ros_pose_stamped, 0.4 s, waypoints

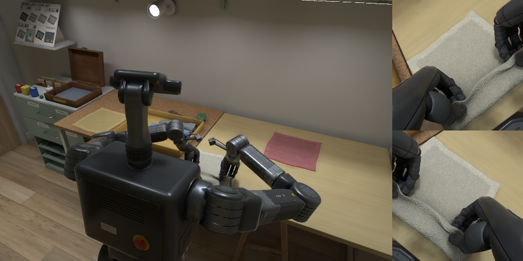R 469 -84 781, -37 17 -91, 92 17 -34, 4, tips 15 37 125, 21 57 126, 4 55 125, -13 49 122, -27 51 109. L 469 55 781, -37 -17 -91, -92 18 34, 5, tips 15 -35 124, 21 -54 125, 4 -54 125, -13 -49 122, -27 -50 110. Base. Camera -392 -356 1602, 77 35 -54, 41 -91 -1
right_pose: {position: {x: 0.4686, y: -0.0844, z: 0.7811}, orientation: {x: -0.641, y: -0.739, z: 0.057, w: 0.199}}
right_gripper: {position: 0.0043}
right_thumb: {thumb_x: 0.0155, thumb_y: 0.0366, thumb_z: 0.1248}
right_index: {index_x: 0.0213, index_y: 0.0572, index_z: 0.1259}
right_middle: {middle_x: 0.0041, middle_y: 0.0546, middle_z: 0.1254}
right_ring: {ring_x: -0.0126, ring_y: 0.0495, ring_z: 0.1215}
right_little: {little_x: -0.0272, little_y: 0.0514, little_z: 0.1091}
left_pose: {position: {x: 0.4686, y: 0.0549, z: 0.7808}, orientation: {x: 0.638, y: -0.741, z: -0.059, w: 0.200}}
left_gripper: {position: 0.0046}
left_thumb: {thumb_x: 0.0150, thumb_y: -0.0346, thumb_z: 0.1245}
left_index: {index_x: 0.0214, index_y: -0.0541, index_z: 0.1250}
left_middle: {middle_x: 0.0040, middle_y: -0.0543, middle_z: 0.1251}
left_ring: {ring_x: -0.0126, ring_y: -0.0486, ring_z: 0.1218}
left_little: {little_x: -0.0272, little_y: -0.0502, little_z: 0.1096}
base: {forward: 0.0000, left: 0.0000, turn_left: 0.000}

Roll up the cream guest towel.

right_pose: {position: {x: 0.4694, y: -0.0836, z: 0.7805}, orientation: {x: -0.644, y: -0.739, z: 0.044, w: 0.190}}
right_gripper: {position: 0.0061}
right_thumb: {thumb_x: 0.0150, thumb_y: 0.0331, thumb_z: 0.1248}
right_index: {index_x: 0.0213, index_y: 0.0622, index_z: 0.1259}
right_middle: {middle_x: 0.0041, middle_y: 0.0606, middle_z: 0.1259}
right_ring: {ring_x: -0.0126, ring_y: 0.0560, ring_z: 0.1225}
right_little: {little_x: -0.0288, little_y: 0.0574, little_z: 0.1106}
left_pose: {position: {x: 0.4701, y: 0.0544, z: 0.7800}, orientation: {x: 0.640, y: -0.744, z: -0.045, w: 0.189}}
left_gripper: {position: 0.0072}
left_thumb: {thumb_x: 0.0150, thumb_y: -0.0311, thumb_z: 0.1244}
left_index: {index_x: 0.0214, index_y: -0.0606, index_z: 0.1260}
left_middle: {middle_x: 0.0040, middle_y: -0.0603, middle_z: 0.1261}
left_ring: {ring_x: -0.0126, ring_y: -0.0546, ring_z: 0.1223}
left_little: {little_x: -0.0292, little_y: -0.0587, little_z: 0.1101}
base: {forward: 0.0001, left: -0.0003, turn_left: 0.000}
